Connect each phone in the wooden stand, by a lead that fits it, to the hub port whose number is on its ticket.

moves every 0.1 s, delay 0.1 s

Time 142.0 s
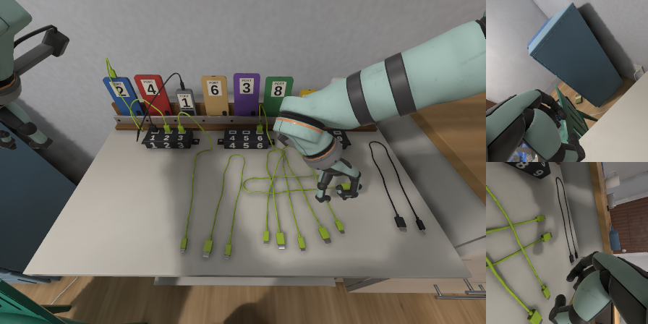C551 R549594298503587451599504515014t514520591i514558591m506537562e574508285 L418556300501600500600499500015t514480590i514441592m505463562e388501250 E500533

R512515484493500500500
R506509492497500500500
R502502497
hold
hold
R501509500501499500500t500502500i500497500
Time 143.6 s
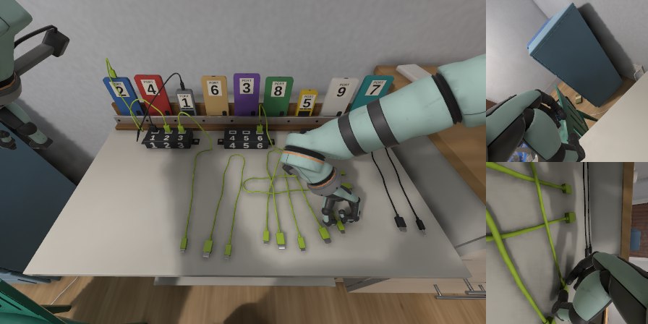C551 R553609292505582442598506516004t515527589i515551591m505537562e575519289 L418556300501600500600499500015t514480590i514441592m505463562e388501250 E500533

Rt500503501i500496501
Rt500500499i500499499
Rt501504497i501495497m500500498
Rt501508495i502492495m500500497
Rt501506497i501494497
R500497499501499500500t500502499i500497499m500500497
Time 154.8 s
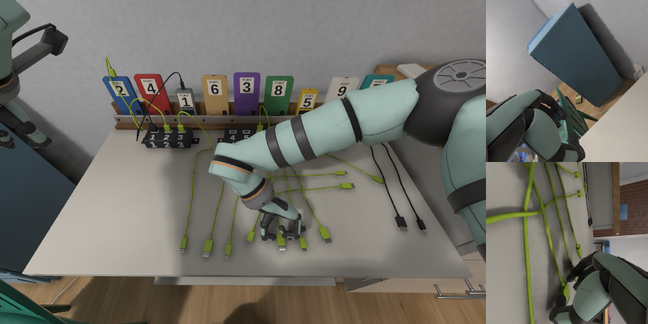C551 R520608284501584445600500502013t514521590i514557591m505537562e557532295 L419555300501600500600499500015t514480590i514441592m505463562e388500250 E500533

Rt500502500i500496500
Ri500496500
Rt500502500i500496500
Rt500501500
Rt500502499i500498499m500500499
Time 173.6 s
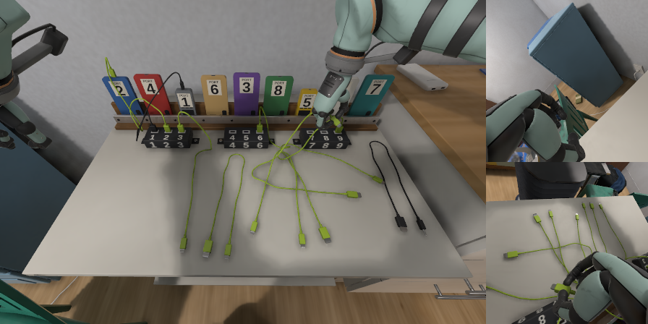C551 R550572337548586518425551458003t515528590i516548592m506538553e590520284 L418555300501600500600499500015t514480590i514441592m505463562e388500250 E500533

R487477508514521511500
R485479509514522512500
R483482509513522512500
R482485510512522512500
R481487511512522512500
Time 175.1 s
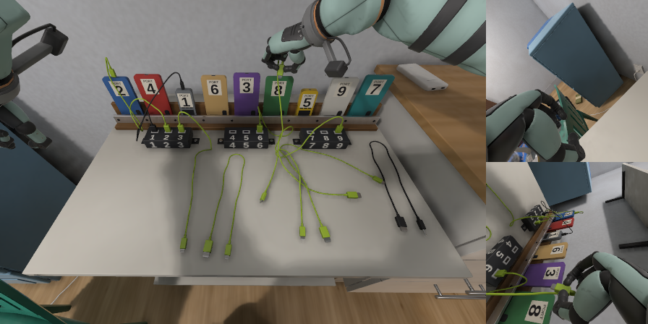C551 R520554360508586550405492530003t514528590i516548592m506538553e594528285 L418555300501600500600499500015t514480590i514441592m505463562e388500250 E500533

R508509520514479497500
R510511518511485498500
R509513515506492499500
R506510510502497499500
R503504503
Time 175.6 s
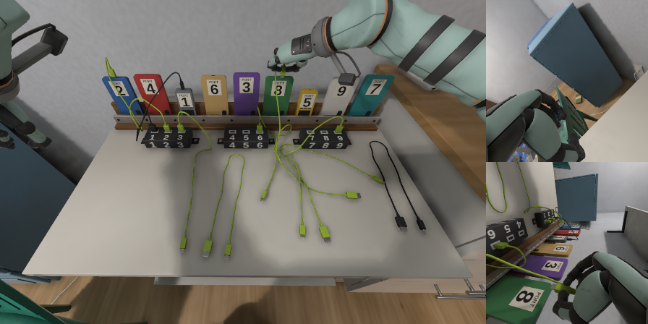C551 R524560371494575565400492501003t514528590i516548592m506538553e594538287 L418555300501600500600499500015t514480590i514441592m505463562e388500250 E500533

hold
hold
hold
hold
Ri504484488
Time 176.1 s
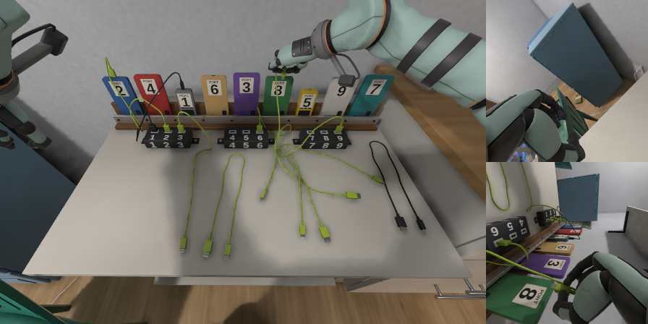C551 R524561371495575566400493501003t514528590i516548592m506538553e594539287 L418555300501600500600499500015t514480590i514441592m505463562e388500250 E500533

R499498499
hold
hold
hold
R500500509505500500500t503515492i504485489
R500502519508500500500t502514493i503486491
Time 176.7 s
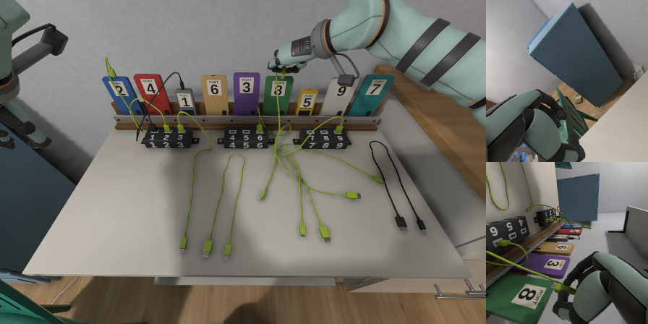C551 R524561371495575565400493501003t514528590i515548592m506538553e593539287 L418555300501600500600499500015t514480590i514441592m505463562e388500250 E500533

R500504520508501500500t502513493i503487491
R499503516508501500500t502512494i503488492
R500501508
R501499501502500500500t501513494
Ri503488493
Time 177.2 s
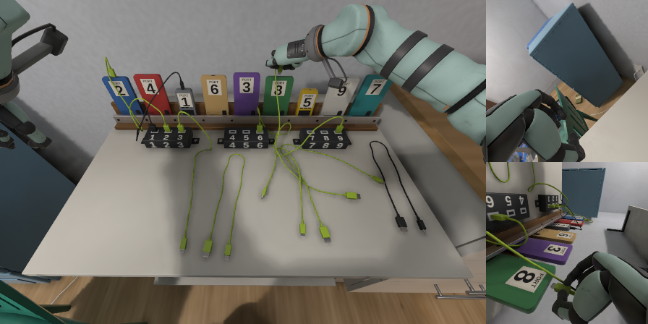C551 R523563380495567574400493500003t515527590i515547592m506538553e589543289 L418555300501600500600499500015t514480590i514441592m505463562e388500250 E500533

Rt500512494
hold
hold
R501499498501500500500
R501500497
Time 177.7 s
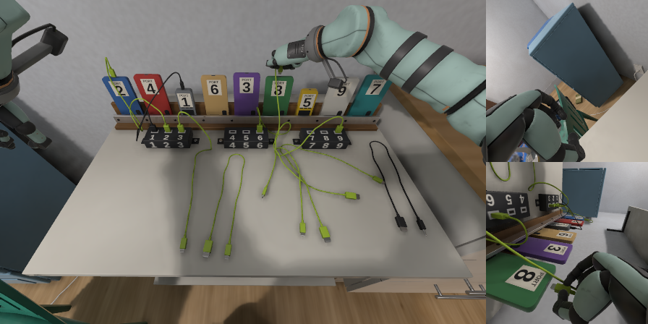C551 R524563381495566575400493500002t515528590i515547592m506538553e589543290 L418555300501600500600499500015t514480590i514441592m505463562e388500250 E500533

R501501497
R501502498
R500502499
R500502500
R500502500
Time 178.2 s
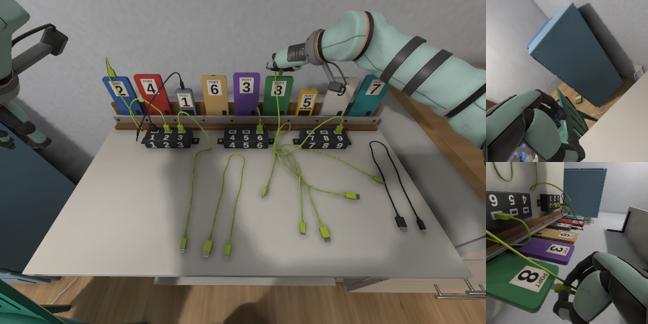C551 R524564381495566575400493500002t514528590i515547592m506538553e590544289 L418555300501600500600499500015t514480590i514441592m505463562e388500250 E500533

hold
R501501500
hold
hold
R501501499500500499500
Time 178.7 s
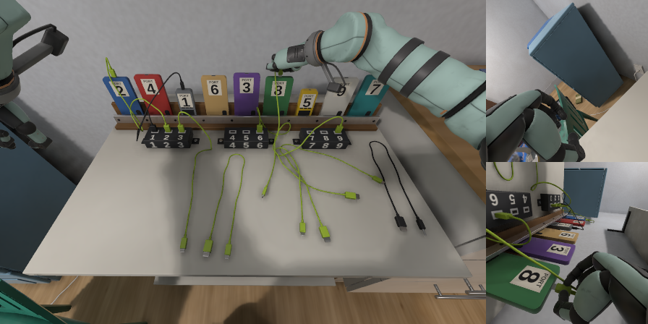C551 R524564381495566575400493500002t514528590i515547592m506538553e590545290 L418555300501600500600499500015t514480590i514441592m505463562e388500250 E500533

R501502499t503517491i504484489
R502503499i504483488
R501503499
R500503500
R500504500
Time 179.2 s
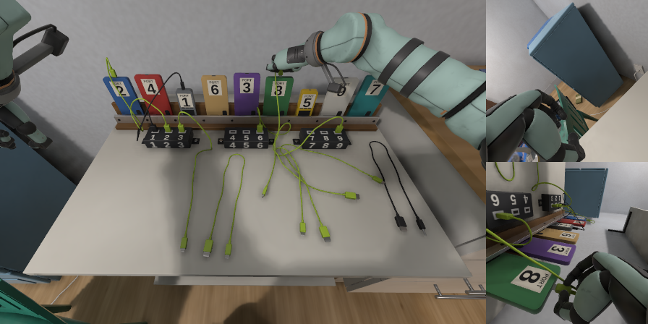C551 R524565381496566575400494500002t513528590i515547592m506538553e590545290 L418555300501600500600499500015t514480590i514441592m505463562e388501251 E500533

hold
R501504500
hold
hold
hold
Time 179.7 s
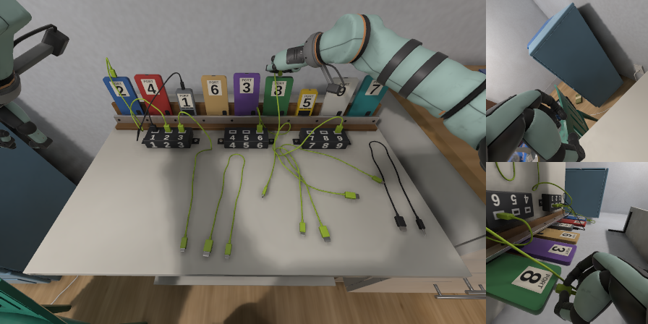C551 R524565381496566575400494500002t513528590i515548592m506538553e589545290 L418555300501600500600499500015t514480590i514441592m505463562e388501251 E500533

hold
R501505500
R501507500
R501507500
R501506500
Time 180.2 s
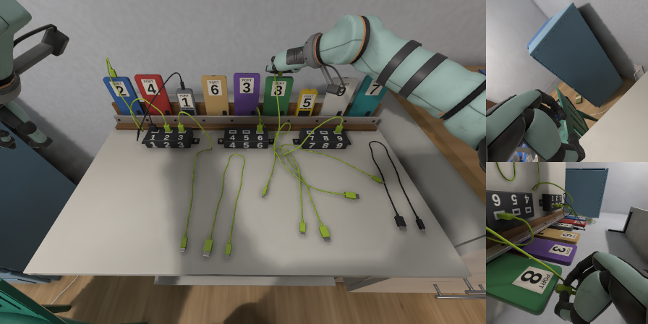C551 R524566381496566575400494500002t512528590i515548592m506538553e589545290 L418555300501600500600499500015t514480590i514441592m505463562e388501251 E500533

R501507500
hold
R501507501
R501508501
hold
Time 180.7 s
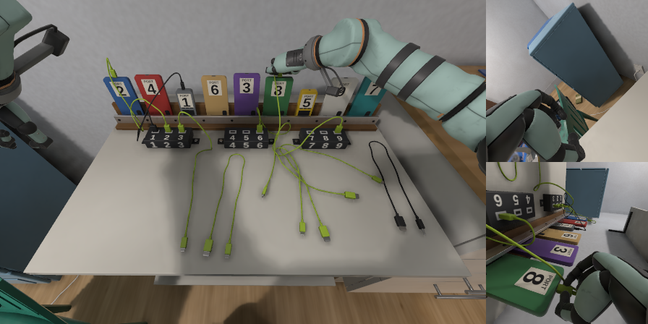C551 R524566381496565576400493500002t511528590i515548593m506538553e590546290 L418555301501600500600499500015t514480590i514441592m505463562e388501251 E500533

R501508501
hold
hold
R501501500
R501502501t505510496i502490493m500499503
R501503501t504499501i500503498m500498506
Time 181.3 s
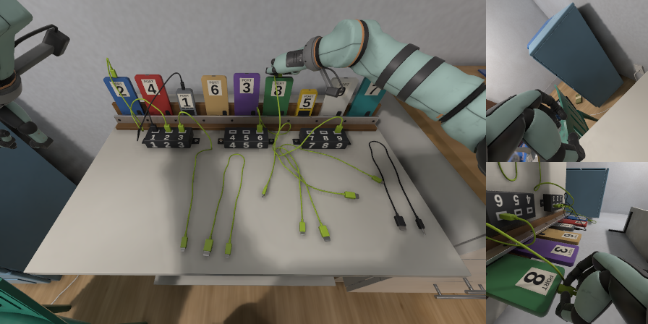C551 R524567381496565576400493500002t511528590i515548593m506538553e590546290 L418555301501600500600499500015t514480590i514441592m505463562e388501251 E500533

R501502498t503493501i499510499m499500506
R500499487499499499500t502492502i498511500m500499506
R500494475498497497500t501493501i499510501m500500505
R500491470495491491500t500497500m500500503
R500491469491485486500t500500499i500501500
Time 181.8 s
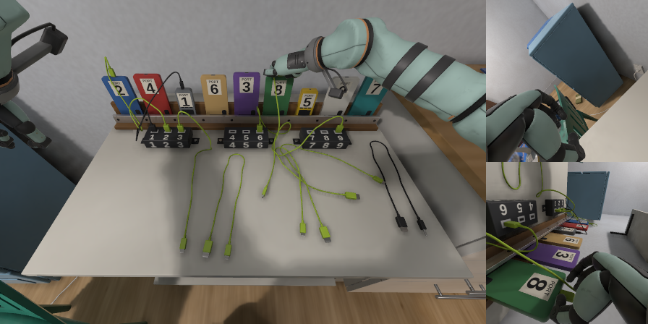C551 R524567377496567574400495499013t514522591i514557591m505536560e593544287 L418555300501600500600499500015t514480590i514441592m505463562e388500250 E500533

R499492470489481484500i500498500
R499493472488480484500
R500495473488479484500
R500496474489478485500
R501498474489477486500
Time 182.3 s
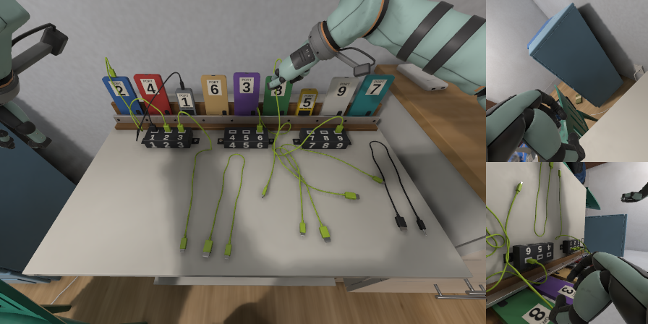C551 R524564360494581559409520464014t514521590i514558592m505537562e591533288 L418555300501600500600499500015t514480590i514441592m505463562e388500250 E500533

R501502475488477487500
R502505476488477488500
R502508476488476490500
R503510477489475491500
R503511477489475491500
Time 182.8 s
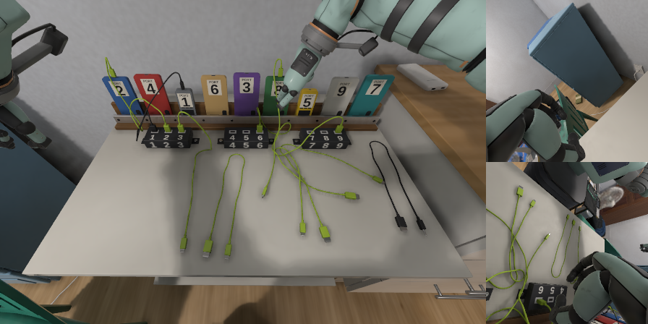C551 R525567346493592538440526425014t514521590i514558592m505537562e581527290 L418555300501600500600499500015t514480590i514441592m505463562e388500250 E500533

R503512477489475493500
R503512477489475494500
R504512477489474495500
R503512476489474497500
R503512476490474498500
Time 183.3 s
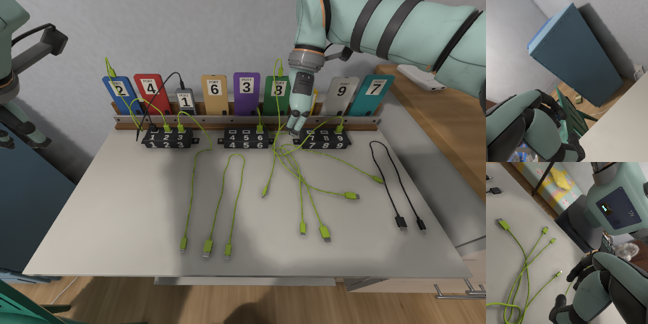C551 R527574334492599515485514402014t514521590i514558592m505537562e573525292 L418555300501600500600499500015t514480590i514441592m505463562e388500250 E500533

R504512477490473499500
R504512477490473500500
R503512476490474502500
R504512476489475503500
R504512477490475504500
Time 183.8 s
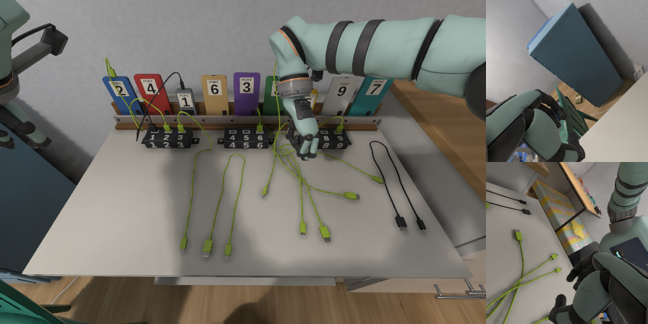C551 R528581322490599494531497405014t514521590i514558592m505537562e568523292 L418555300501600500600499500015t514480590i514441592m505463562e388500250 E500533

R504511477490475505500
R504511477490475507500
R504512477490475508500
R504512477491475509500
R505512476491476510500
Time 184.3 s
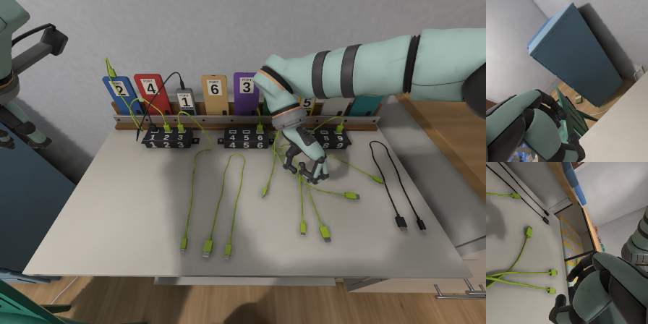C551 R530589308489594467576487436014t514521590i514558592m505537562e567522292 L418555300501600500600499500015t514480590i514441592m505463562e388500250 E500533

R505512476490477511500
R504512478491479512500
R503513479492481511500
R503515480494487508500
R503515483497494504500
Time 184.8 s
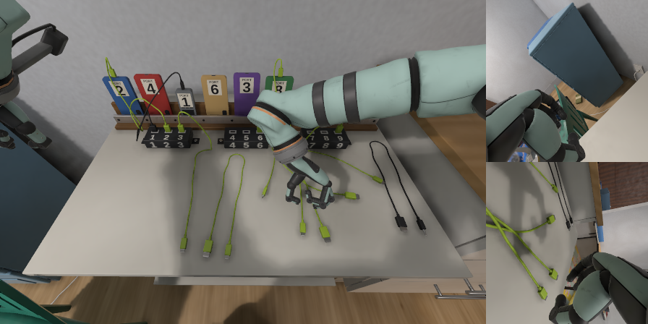C551 R532596295489584447597497476014t514521590i514558592m505537562e570524292 L418555300501600500600499500015t514480590i514441592m505463562e388500250 E500533

R502509490
hold
R501498499500500500500
R501498499
R501500499t500501500i500499500
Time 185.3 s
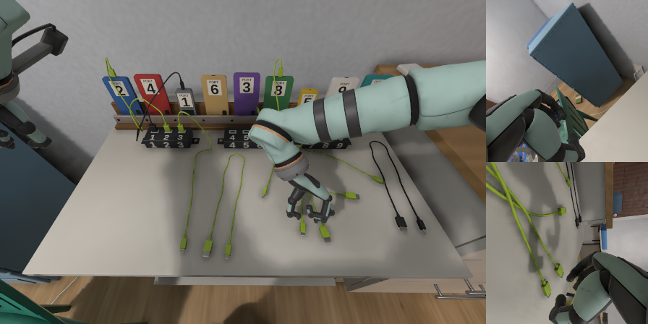C551 R533600291489582444598500481014t514521590i514558592m505537562e572527293 L418555300501600500600499500015t514480590i514441592m505463562e388500250 E500533

R500509498499499500500i500497499
R500517497499498500500i500499500
R500517498t500502499i500497499m500500499
R501512498t500501500i500500501m499500500
R501506498m500500501
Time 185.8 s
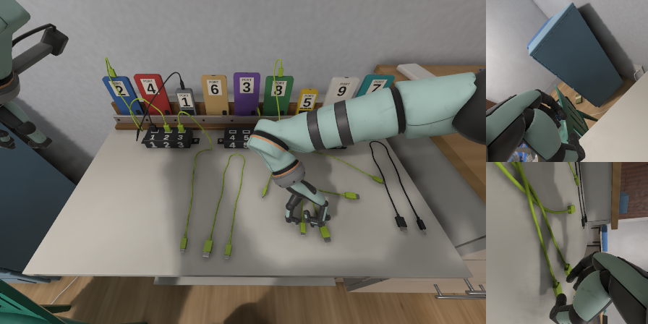C551 R533606290490582443599500483012t514522590i514556591m505537562e571532294 L418555300501600500600499500015t514480590i514441592m505463562e388500250 E500533

Rt500499501m500500501
Ri500501500
hold
hold
hold
R501499499
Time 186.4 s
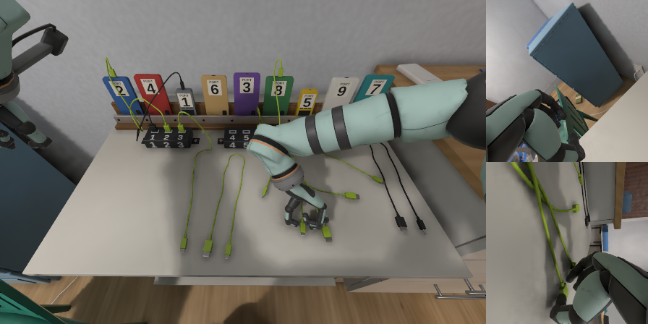C551 R533608290490582443599500483012t514522591i514557592m505537563e571533294 L418555300501600500600499500015t514480590i514441592m505463562e388500250 E500533

hold
R501499500
hold
R501499499
hold
Rt500505500i500495500
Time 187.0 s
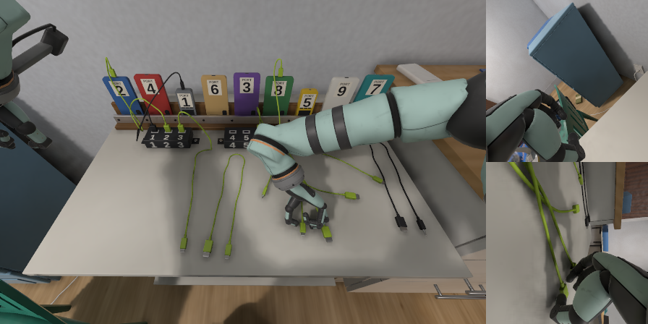C551 R533608290490582443599500483012t514522591i514557592m505537563e571533294 L418555300501600500600499500015t514480590i514441592m505463562e388500250 E500533

hold
Ri501495500
Ri501495500
Ri501495500
Rt500501500i500495500
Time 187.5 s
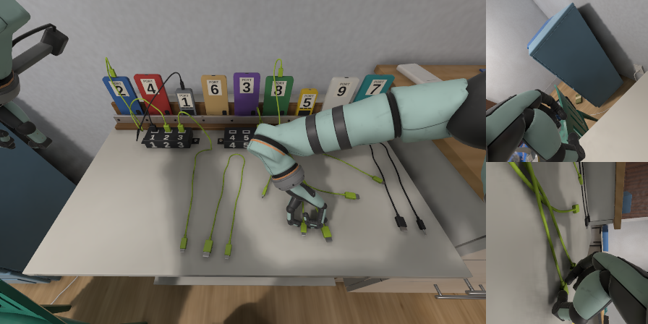C551 R533608290490582443599500483004t514527591i515551592m505537563e571533294 L418555300501600500600499500015t514480590i514441592m505463562e388500250 E500533

hold
Rt501504497i501495497m500500498
Rt502511494i503489493m500500497
Rt502513492i503487491
R501493499501500500500t501511495i500490494m500500497
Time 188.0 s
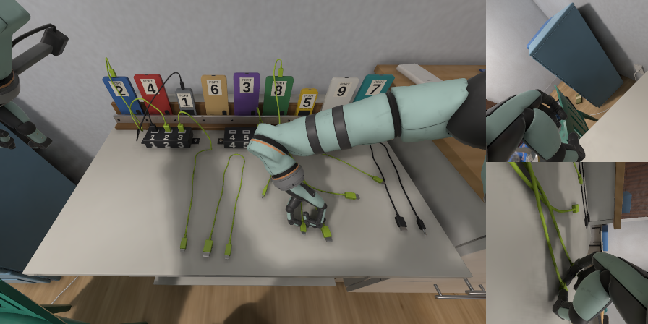C551 R533608290490582443599500483002t515528590i519548591m505537561e571533294 L418555300501600500600499500015t514480590i514441592m505463562e388500250 E500533

R501481500503501498500t502512493i499489493
R503467504508504494500t502508496i500492495m500500497
R506459511514507489500t501506497i501494497
R509457517518509486500t501507496i502493496m500500497
R511457521520511485500t501509495i502491495
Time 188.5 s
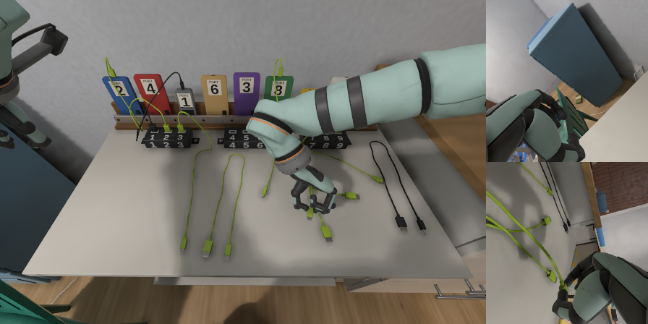C551 R534596293495589455597493477002t515528590i515548591m505537557e571522291 L418555300501600500600499500015t514480590i514441592m505463562e388500250 E500533

R512459522521511486500t501511495i502490494m500500498
R512459522521511487500t501512494i502488493m500500498
R512460523522512488500t501514493i501487491m500501498
R512460523523512489500t502514492i502486490
R512464525523511490500t502517491i504483490
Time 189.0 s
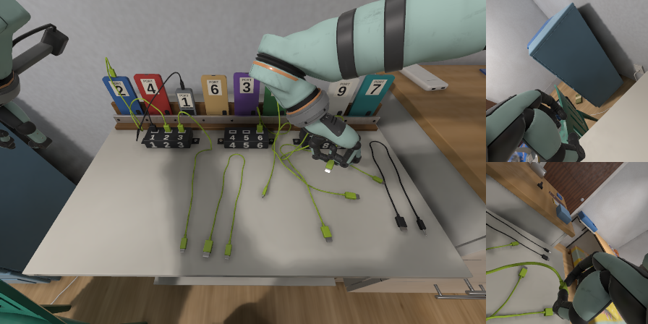C551 R542571309515599497584485448002t515528590i516548591m505537553e569504284 L418555300501600500600499500015t514480590i514441592m505463562e388500250 E500533

R513470529524511491500
R515478533523508492500e495497499
R516485538521502494500e499503502
R517489541517492496500e504505503
R519490542513481497500
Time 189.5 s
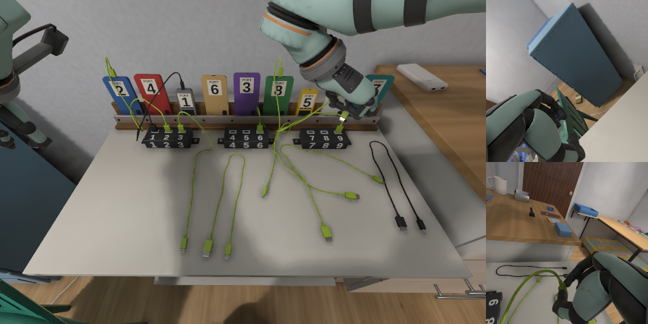C551 R550558329529590534576500435002t515528591i515547592m505538553e567498280 L418555300501600500600499500015t514480590i514441592m505463562e388500250 E500533

R519490542512475497500
R519492541512474496500
R520496541512474495500
R521501541512475493500
R522507538513477492500
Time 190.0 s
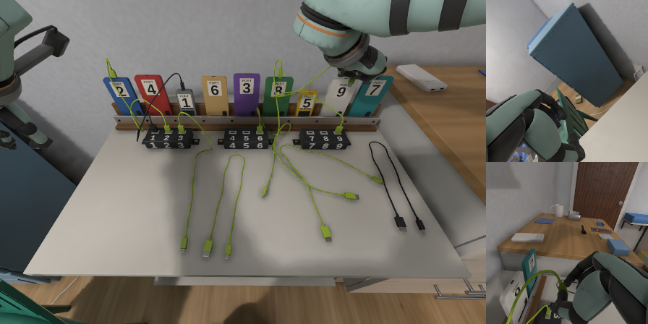C551 R560555354514577562597503474002t515528591i515547592m505538553e577501280 L418556300501600500600499500015t514480590i514441592m505463562e388501250 E500533

R523513534513480493500
R520515527509486495500
R516515518505493497500
R510512509502497499500
R504506503
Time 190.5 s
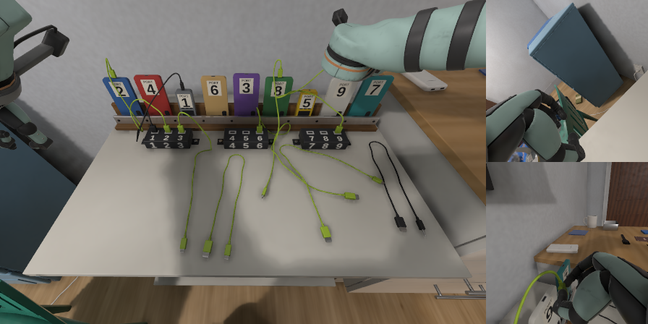C551 R569561370504566575600496499002t515528591i515547592m505538553e586510281 L418556300501600500600499500015t514480590i514441592m505463562e388501250 E500533

Rt501513493i503487491
Rt500509495i502491494m500501499
Rt500508496i502492495
hold
hold
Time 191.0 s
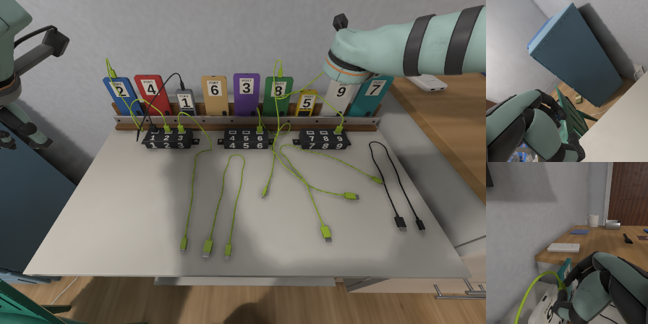C551 R570562371503566575600496500003t515528591i516547592m505539552e587511282 L418556300501600500600499500015t514480590i514441592m505463562e388501250 E500533

hold
hold
R500499508505500501500
R500500518509500502500t500507497i500493495m500499501
R500502519510500502500
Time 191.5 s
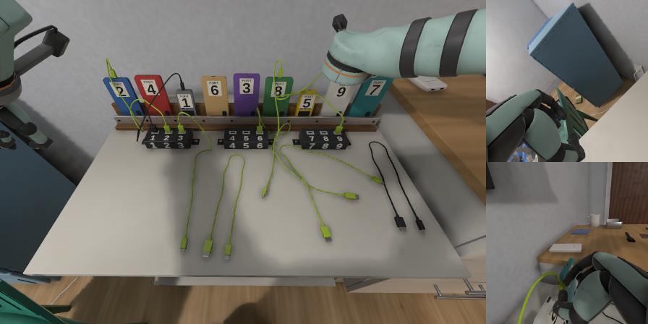C551 R570562374502562578600497500003t514528590i517548592m505539552e587512283 L418556300501600500600499500015t514480590i514441592m505463562e388501250 E500533

R500503515508499501500t501508497i501492495
R500501507505499501500t501509496i502491494
R500499500i502490494
Rt501505498i501493496
Ri500494496
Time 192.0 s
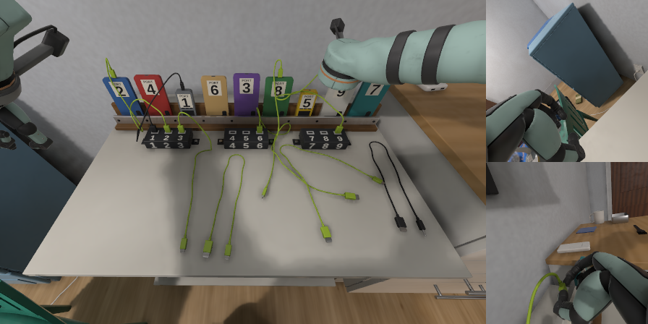C551 R570563379501554584600499500002t514528590i517548592m505538553e585516285 L418556300501600500600499500015t514480590i514441592m505463562e388501250 E500533

hold
R500499500t501505498
R501499500
R501500499
R501501499
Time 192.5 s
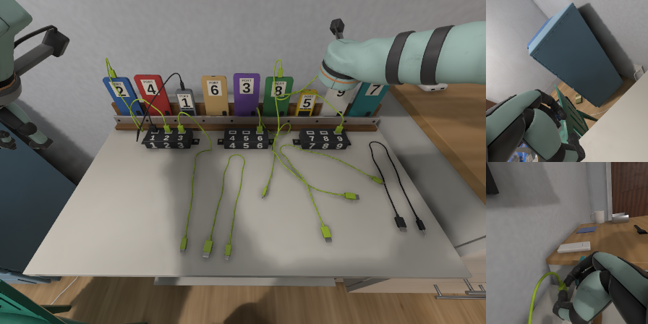C551 R570564380501554584600499500003t514527591i516548592m505538553e585517285 L418556300501600500600499500015t514480590i514441592m505463562e388501250 E500533

R500502499
R500502499
R501502499
R501502500
hold
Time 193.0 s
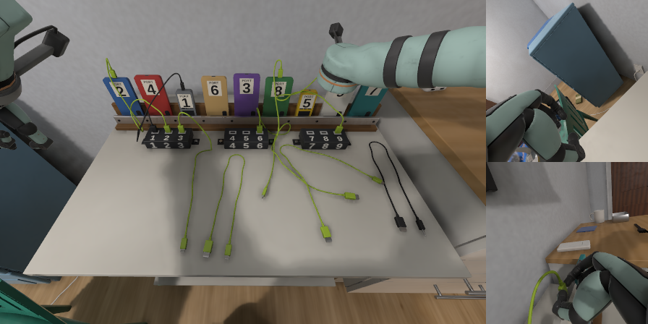C551 R570565380501554584600499500003t515527591i516548591m505538553e585518286 L418556300501600500600499500015t514480590i514441592m505463562e388501250 E500533

Rt500507497i501493497
Rt500509496i501492496
Rt500510496i501491495
Rt500511495i502490494
R500501499t501513494i503488493
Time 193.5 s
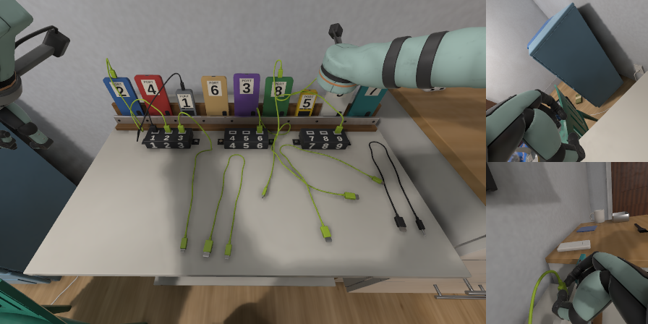C551 R570565380501554584600499500003t515527591i515548591m505538553e585518286 L418556300501600500600499500015t514480590i514441592m505463562e388501251 E500533

R500503499503500500500t501517491i503484490
R501505499505500501500t502518490i504484489
R501505499t501518490
hold
R500505500
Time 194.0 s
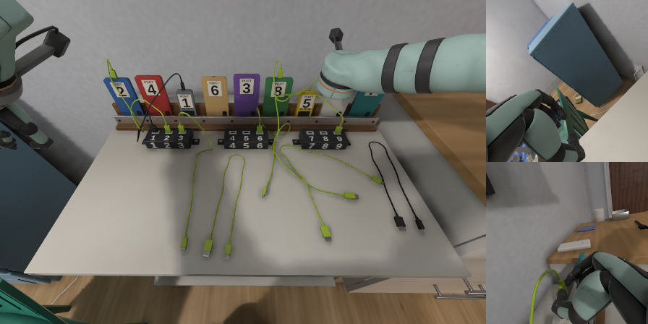C551 R570566380500550586600500500002t516528591i515548592m505538553e585519287 L418556301501600500600499500015t514480590i514441592m505463562e388501251 E500533

R500506500
hold
hold
R500505500
hold
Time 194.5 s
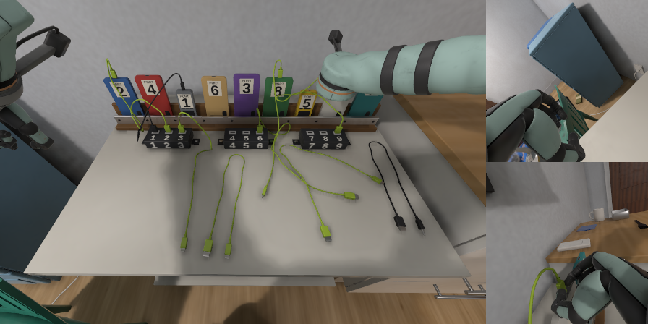C551 R570567380500550586600500500002t517528591i515548591m505538553e585519287 L418556301501600500600499500015t514480590i514441592m505463562e388501251 E500533

hold
hold
R500504500500500500500
R500505500501500500500
R500506500
hold
